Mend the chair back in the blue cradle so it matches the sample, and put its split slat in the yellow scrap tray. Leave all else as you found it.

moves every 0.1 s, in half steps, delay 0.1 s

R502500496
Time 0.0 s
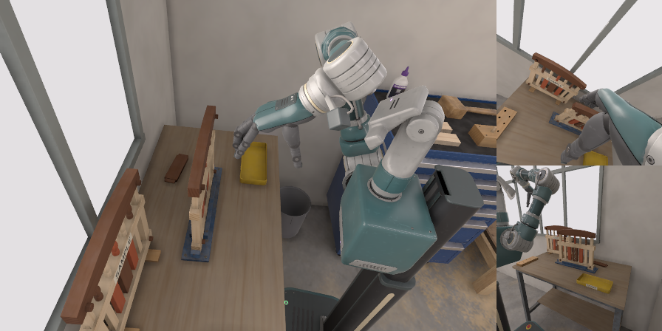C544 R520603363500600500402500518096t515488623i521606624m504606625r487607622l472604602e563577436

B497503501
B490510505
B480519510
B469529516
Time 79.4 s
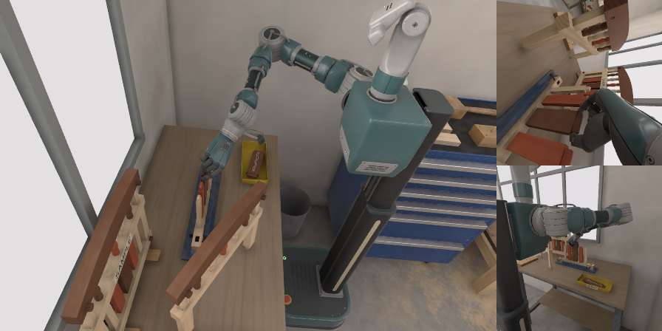C544 R484688432442582501496498400026t511519624i514575625m506545563r490543556l478542550e533618528

Rt503498500r500499504l500499504
Rt503500500i502502500m500500506r500497505l500499503
Rm500500506r500498506l500499505
Ri500499500l501499504
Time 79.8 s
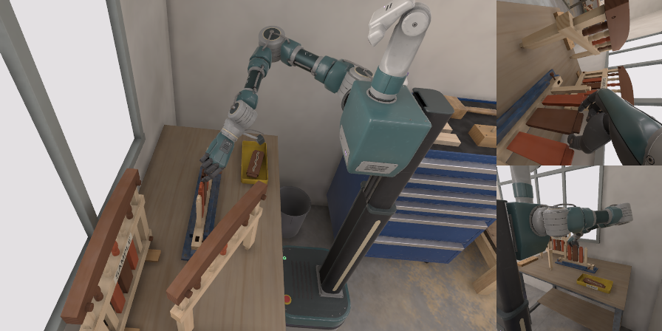C544 R484688432442582501496498400032t514515624i515581625m506544570r490540561l478540555e533618528

Rr500501503l501500504
Ri500498500r500500502
hold
Ri500499500
R503496499t501496500i500503500
R503490499i500504500
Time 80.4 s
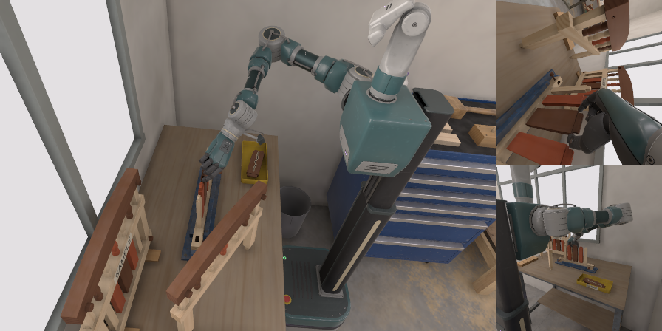C544 R484688432442582501496498400032t514515624i515580625m506544574r490540566l479539559e533618528

R503476499500502500500
R503462499498506499500i500501500
R503452504495516497500
R504450511492528494500
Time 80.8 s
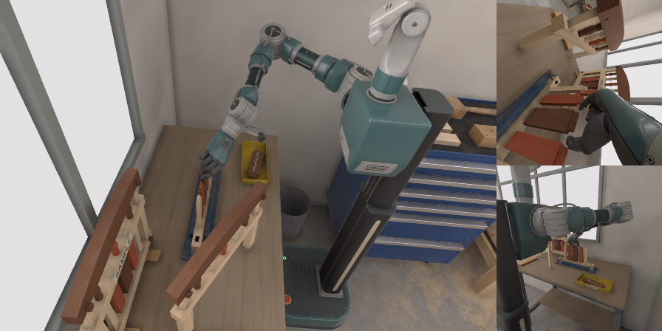C544 R484684432443582501494497400037t515511624i515583625m506544574r490540566l479539559e534615529

R502450519488540492500
R503450521484550492500
R503454526482556491500
R503454526480560490500e507498508
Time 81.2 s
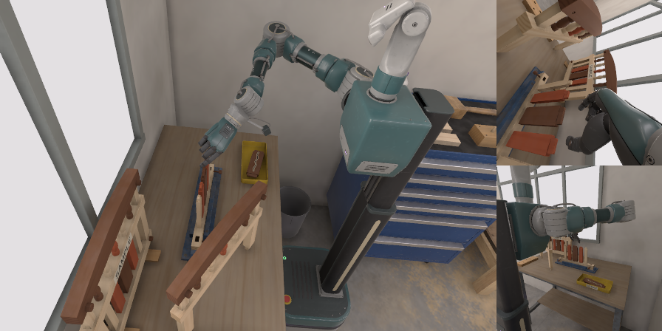C544 R484674436448585509469490406037t515511624i515583625m506544574r490540566l479539559e537615532

R502456528481562488500
R499456529481562488500
R495460529481562488500
R490464529482562491500
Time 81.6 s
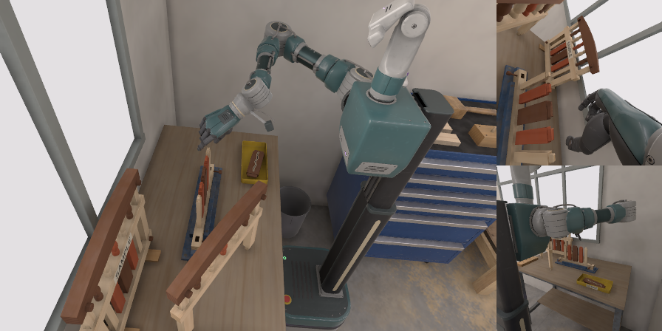C544 R484665443461591516432483429037t515511624i515583625m506544574r490540566l479539559e537614532

R486468529483560489500e490488488
R483470530481560488500e491484487
R480470530481562488500e490482484
R481472533481562488500
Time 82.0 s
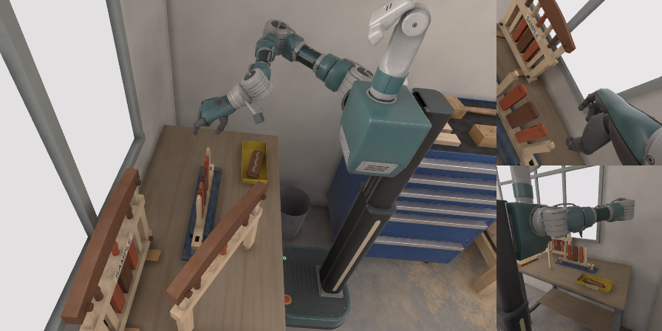C544 R482658449475595517408482466037t515511624i515583625m506544574r490540566l479539559e536612530

R481470533481562488500
R481472533481562488500
R482472531482560491500
R483472530484558492500e492488485
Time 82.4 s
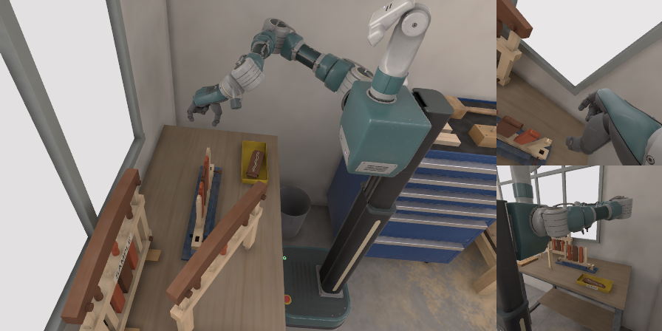C544 R478653456490599511401489511037t515511624i515583625m506544574r490540566l479539559e534610527

R487476527487552491500e495486488
R489480522488542492500
R493486514492528494500
R496492507495516497500
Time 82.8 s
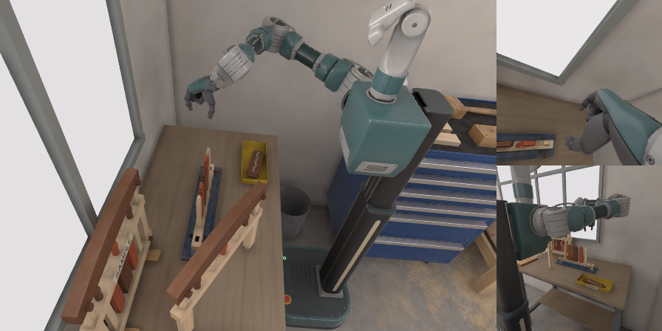C544 R475649462499600502412498547037t515511624i515583625m506544574r490540566l479539559e532607524

R500496500
hold
hold
hold
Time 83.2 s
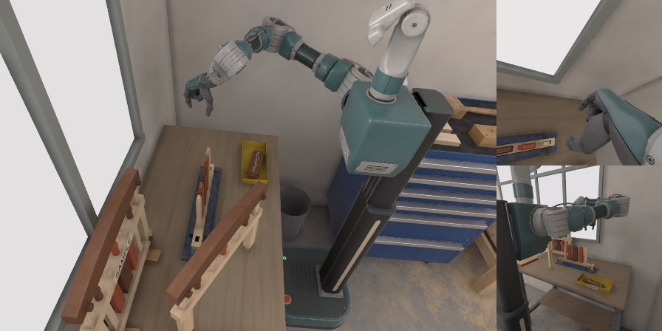C544 R474647463500600500415500553037t515511624i515583625m506544574r490540566l479539559e532607524

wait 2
Rt500497501i501503501m500500505
Rt500490501i503511501m499505523
Rt500483500i505515500m498522542
Rt500481498i506518498m497554543
Ri506512498m498555526
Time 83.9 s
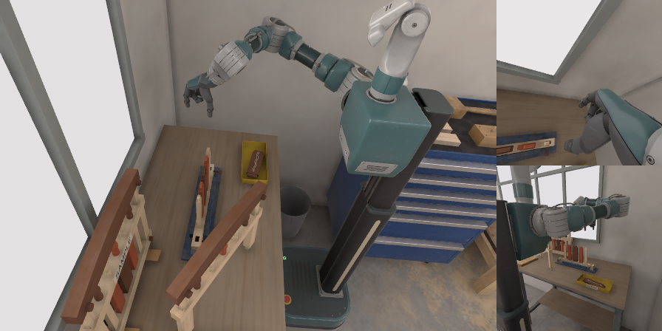C544 R474648463500600500415500553055t515501625i518594626m505549599r490540566l479539559e532607524

Rm503539507
Rm503516500
hold
hold
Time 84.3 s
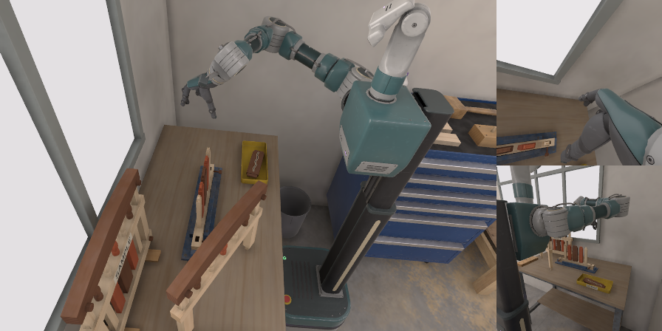C544 R474648463500600500415500553096t515488623i524606624m506604625r490540566l479539559e532607524

B499503500
B497509500
B494519500
R504498493 B492529500
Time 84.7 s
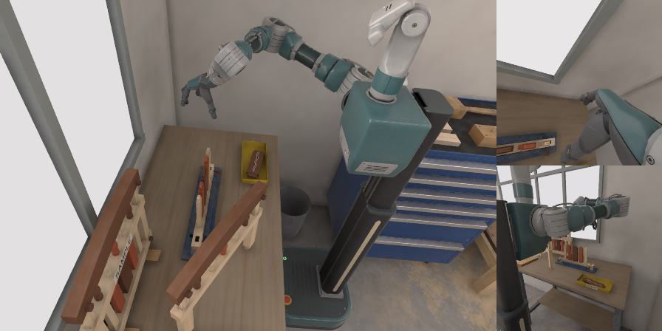C544 R475648462500600500415500553096t515488623i524606624m506606625r490540566l479539559e532607523

B489538500
B486546501
B484554501
B482560501
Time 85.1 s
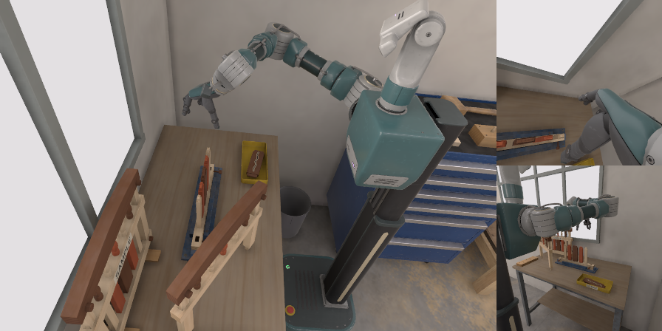C544 R478648447500600500415500553096t515488623i524606624m506606625r490540566l479539559e536607508

B481564500
B480567500
B480570500
B479571501
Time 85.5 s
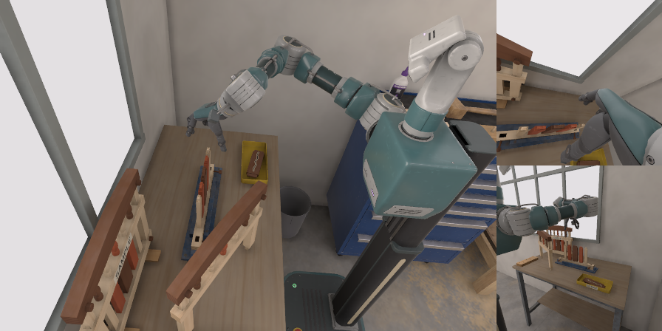C544 R484648425500600500415500552096t515488623i524606624m506606625r490540566l479539559e543607482

B479571501
B480569501
B481566500
B482561500
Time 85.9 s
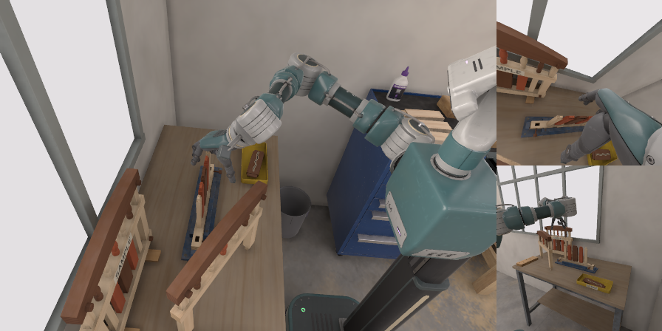C544 R493647392500600500415500552096t515488623i524606624m506606625r490540566l479539559e550607453

B483555500
B486548501
B488541501
B490532500
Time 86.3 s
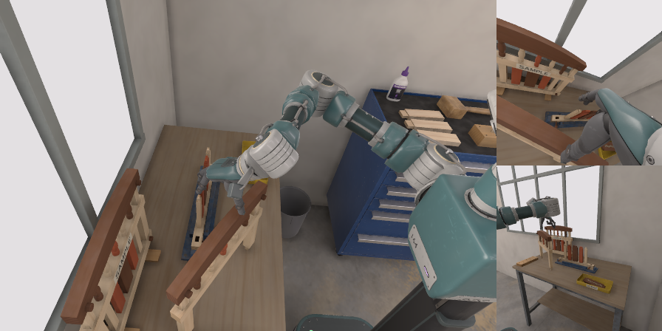C544 R499648369500600500415500552096t515488623i524606624m506606625r490540566l479539559e556607430

B493523500
B496513500
hold
hold
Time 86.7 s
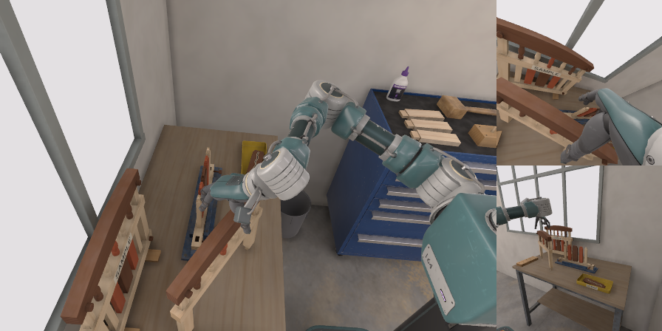C544 R502647358500600500415500552096t515488623i524606624m506606625r490540566l479539559e559607420

hold
hold
hold
hold
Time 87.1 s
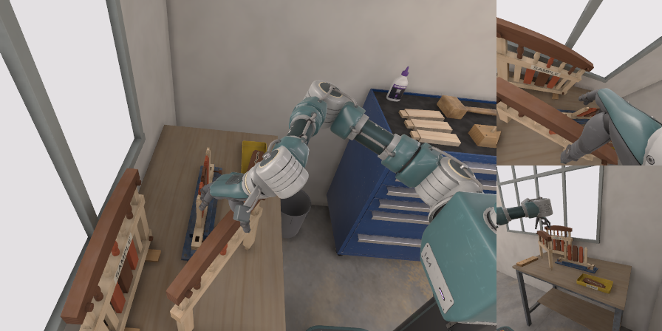C544 R501648359500600500415500552096t515488623i524606624m506606625r490540566l479539559e559607420

hold
hold
hold
R504506497t500509501i500496501m500496500
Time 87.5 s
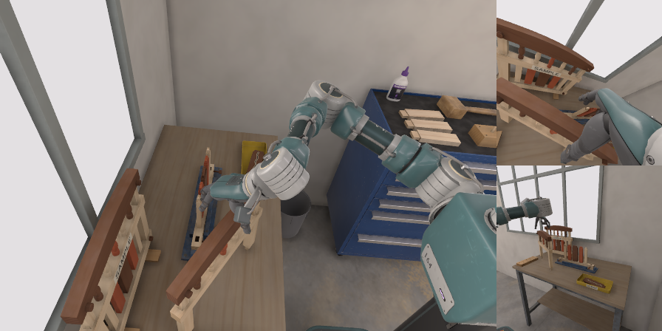C544 R501648358500600500415500552096t515488623i524606624m506606625r490540566l479539559e559607419

R504514497t500515501i500490501m500490500
R504530497t500515501i500488501m500488500
R502540496t500513500i500488500m500488500
R502542496t500506500i500489500m500488500
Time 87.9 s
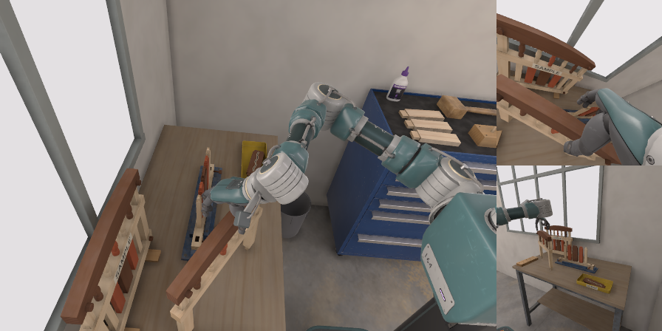C544 R502652358500600500415500552076t515503624i524594626m506595625r490540566l479539559e559609420

R502536496t500504500i500501500m500499500
R504528497t500510500i500498500m500497500r500500499l500500499
R504520497t500503500m500497500r499500500l500500501
R503510499m500495500
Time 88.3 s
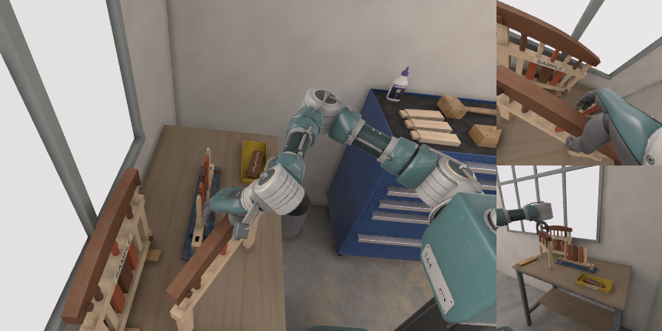C544 R502659358500600500415500552061t515513624i524589626m506589625r490540566l479539559e558613420

R503504499i500496500m500496500l500500501
Rt500502500i500499500m500499500
Rt500510499i499496500m500496499r500500498l500500498
Rt499500500i500500499m500499500r501500500l500500499
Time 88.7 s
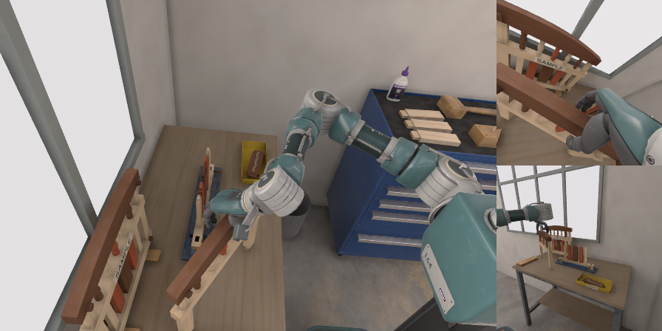C544 R502660358500600500415500552057t515513624i524585626m506584625r490540566l479539560e558614420

Rt500496500i500498500
Rr500500501
hold
Rt500499500
R502500496
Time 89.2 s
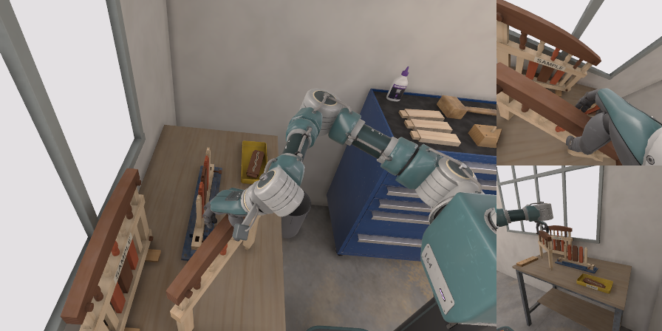C544 R502660358500600500415500552057t515511624i524583626m506583625r490540566l478539559e558614420

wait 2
R503500499t500503500i500498500m500497500
R503502499t500505500i500495500m500495500
R502502501499500502500t500505500m500495500
R501502498t499500500i500499500m500499500
Rt500509499i500496499m500496499r500500499
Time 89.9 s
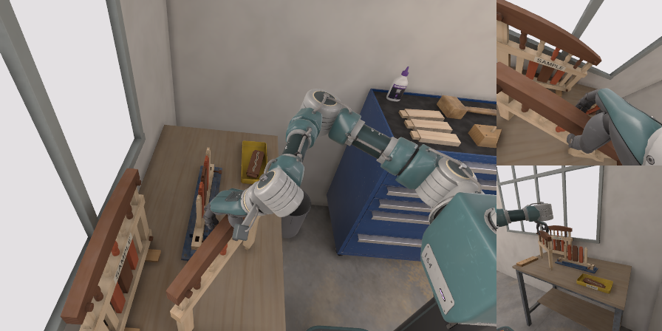C544 R502660358500600500415500552048t515515624i524578626m506578625r490540566l478539559e558614421

Rt500501500i500498500m500498500r500501500
Rt501507499i500496499m500496499
Rt501514498i499491499m500492498r500500497l501500498
Rt500503500i500496500m500496500r500499500l501500501
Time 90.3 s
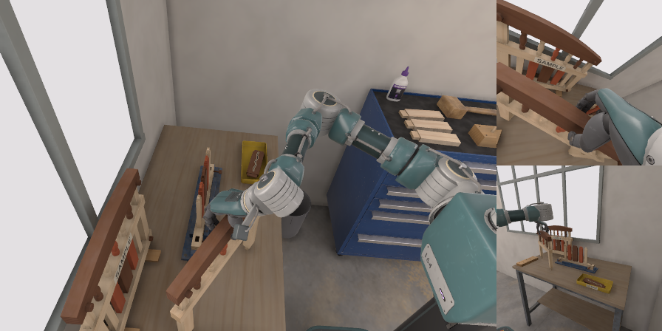C544 R501661358500600499415500552039t515521624i524575625m506575625r490541566l478539559e558614421

Rt499504501i500493501m500493501r500500501
Rt500498501i500501501m500501501
Rt501515496i499493498m500494498r500501499l500500499
Rt503528490i499487496m500488495r500500497l500500497
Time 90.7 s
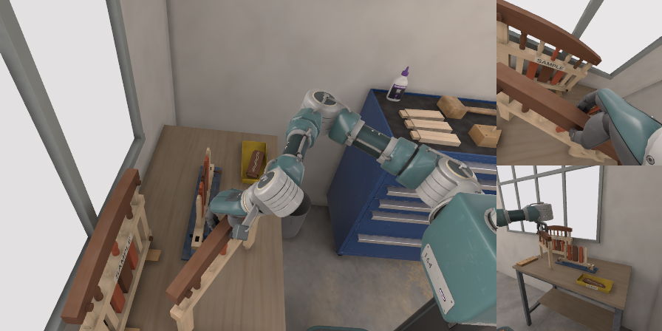C544 R501660358500600499415500552029t515526624i523570626m506570625r490540566l479539560e558614421

Rt503532488i499484495m500485494
Rt503529488r500500497l501500497
Rt503530488i498483495m499484494r500500497
Rl501501498
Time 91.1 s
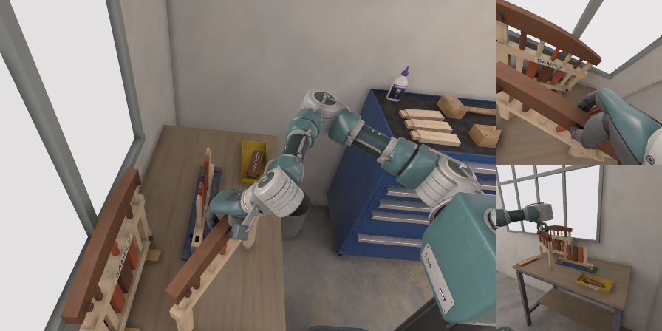C544 R501661358500600499415500552024t516530623i524569625m507569624r490540562l479539556e558614421

Rr500500497l500500498
hold
Rr500501497l500500498
hold
R503494499
R503488499r499501498l500501499
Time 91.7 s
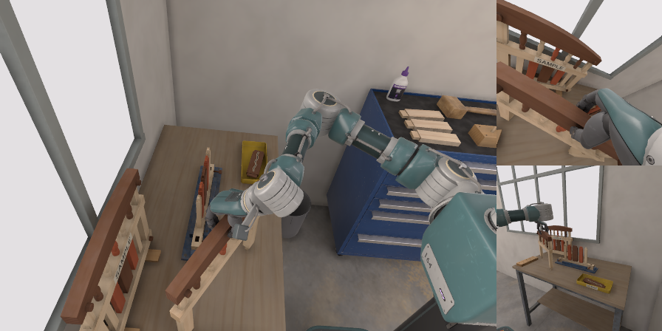C544 R501661358500600499415500552024t515529624i524568625m506568624r490541558l479540553e558614421

R502482501502500501500
R503476504
R504470506r500502499l500501499
R504466511500498500500e512482512
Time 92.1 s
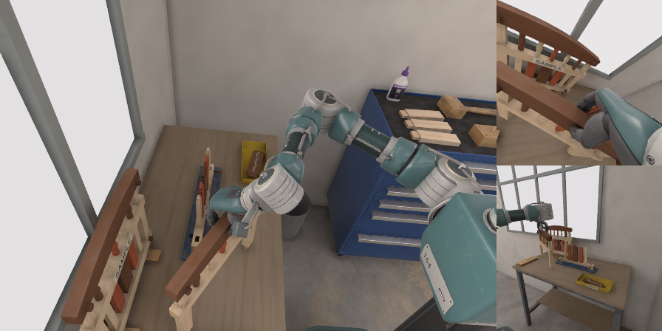C544 R501659359500600500415500552024t515529624i524568625m506568625r490542556l478541552e559613421

R502460519500494500500
R499456529500494500500
R500458540500492500500
R499460551502490501500
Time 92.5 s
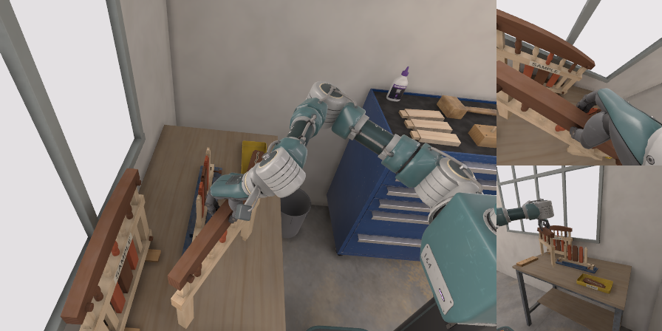C544 R501652364500600500413500549024t515529624i524568625m506568625r490543556l478542551e562610424

R498464566501486503500
R498468577500484500500
R497472588500482500500e559502556
R494474593500480500500e564508556
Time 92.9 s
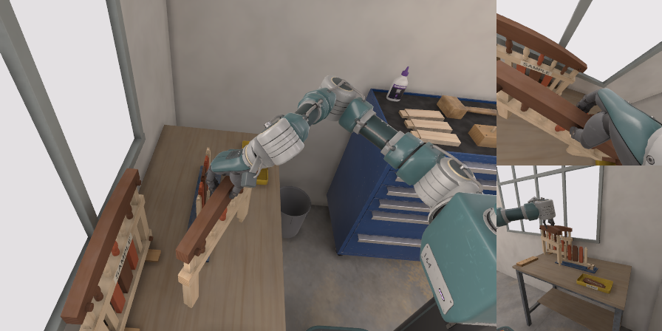C544 R500646376500600500409500542024t515529624i524568625m506568625r490543556l478542551e570610434

R491480598502480501500e564512552
R489484604502480501500e562518546
R487488603502480501500e557516539
R484490599500480500500e548514530
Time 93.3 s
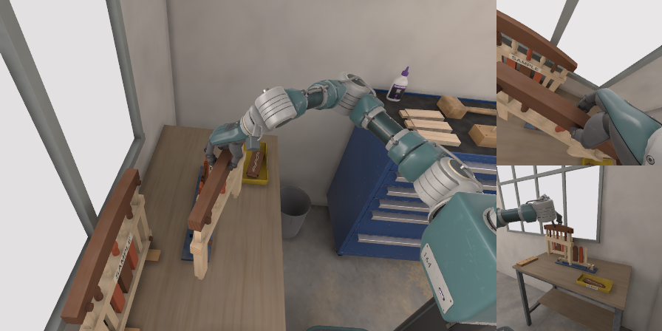C544 R498643399500600501404500527024t515529624i524568625m506568625r490543556l478542551e582612444

R479492592500480500500e532514520
R475494586500482500500e522514513
R474494574502484501500e514504507
R474494561502488501500
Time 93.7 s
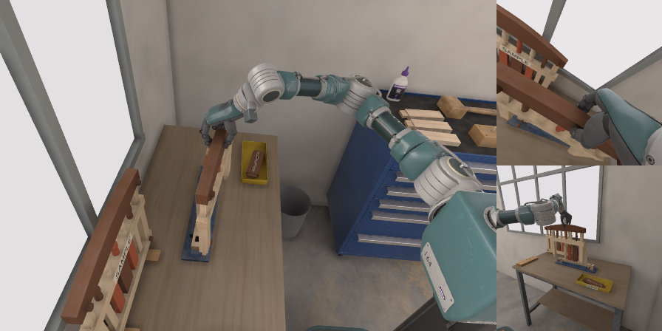C544 R493643419500600500401500514024t515529624i524568625m506568625r490543556l478542551e590615449

R472492547501490503500
R473494536499492502500
R475494528500494500500
R477492520502496501500
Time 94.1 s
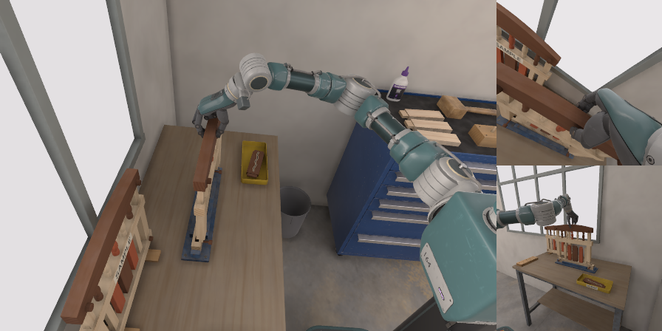C544 R487644429500600500400500507024t515529624i524568625m506568625r490543556l478542551e589616448

R481494511502496501500
R487494505
R490494502
R494492499
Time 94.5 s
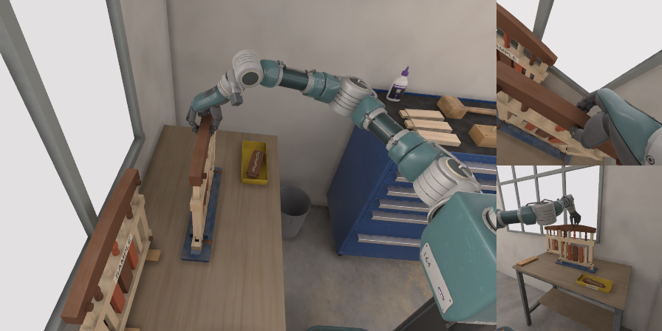C544 R483644432500600501400500505024t515529624i524568625m506568625r490543556l478542551e586615447

hold
hold
hold
hold
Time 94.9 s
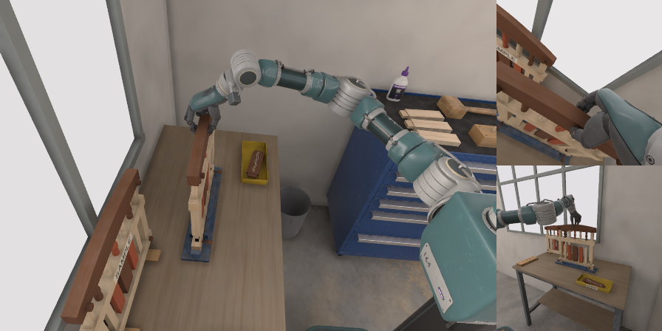C544 R482644432500600501400500505024t515529624i524568625m506568625r490543556l478542551e585615446

hold
Rt504531487
R504492496
hold
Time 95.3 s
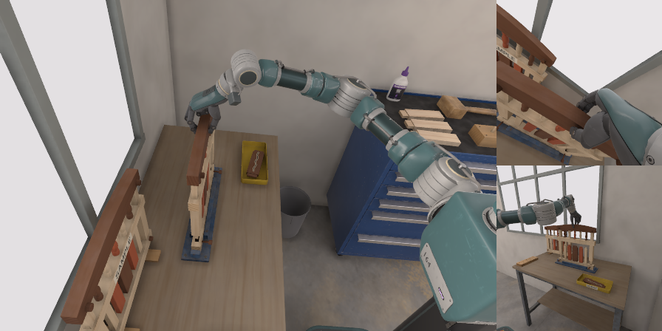C544 R482644432500600501400500505024t516529624i524568625m506568625r490543556l478542551e585615446

hold
hold
hold
hold
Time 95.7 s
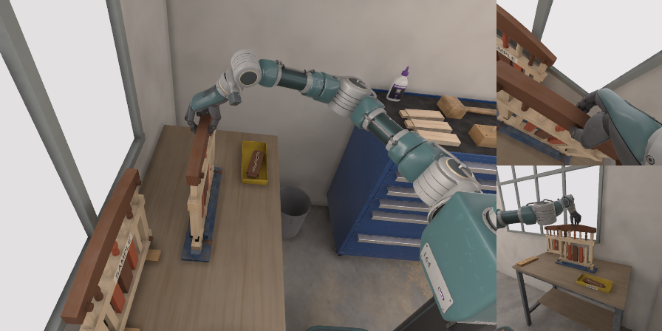C544 R482644432500600501400500505024t516529624i524568625m506568625r490543556l478542551e585615446

R502494496
hold
R502492496
hold
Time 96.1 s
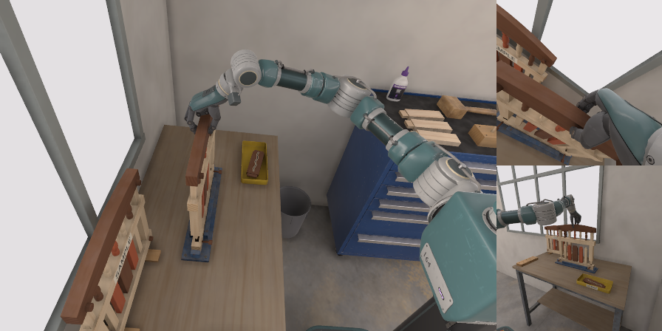C544 R482644432500600501400500505024t516529624i524568625m506568625r490543556l478542551e585615446

hold
hold
hold
hold
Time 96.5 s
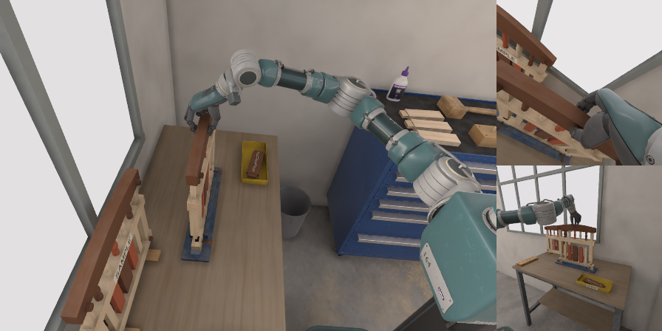C544 R482643432500600501400500505024t516529624i524568625m506568625r490543556l478542551e585615446

hold
hold
hold
hold
hold
